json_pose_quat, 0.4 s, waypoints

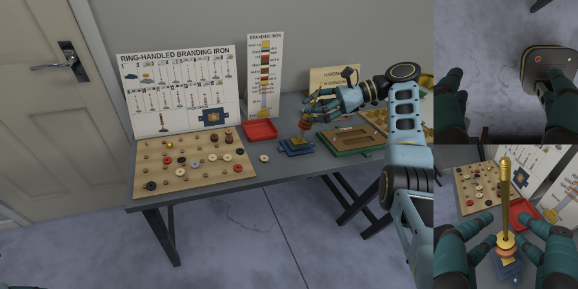R 569 -403 945, 33 78 -53, 92 -39 0, 32, tips 19 -24 131, 19 24 131, -19 20 132, -19 -20 132. L 251 369 789, 0 0 -100, 0 -100 0, 112, tips 19 66 131, 19 -66 131, -19 -66 131, -19 66 131. Base. Head -12 45. Camera 132 -17 1302, 69 -15 -71, -21 -98 0
{"right": {"position": [0.569, -0.403, 0.945], "rotation": [0.269, -0.727, -0.485, -0.405], "gripper": 0.032, "thumb": [0.019, -0.024, 0.131], "index": [0.019, 0.024, 0.131], "middle": [-0.019, 0.020, 0.132], "ring": [-0.019, -0.020, 0.132]}, "left": {"position": [0.251, 0.369, 0.789], "rotation": [0.001, 1.000, 0.000, -0.001], "gripper": 0.112, "thumb": [0.019, 0.066, 0.131], "index": [0.019, -0.066, 0.131], "middle": [-0.019, -0.066, 0.131], "ring": [-0.019, 0.066, 0.131]}, "base": [0.000, 0.000, 0.000], "head": [-0.208, 0.784]}

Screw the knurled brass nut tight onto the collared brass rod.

{"right": {"position": [0.569, -0.406, 0.947], "rotation": [0.144, -0.836, -0.262, -0.459], "middle": [-0.019, 0.008, 0.128], "ring": [-0.019, -0.007, 0.128]}, "left": {"rotation": [0.001, 1.000, 0.000, 0.000]}}
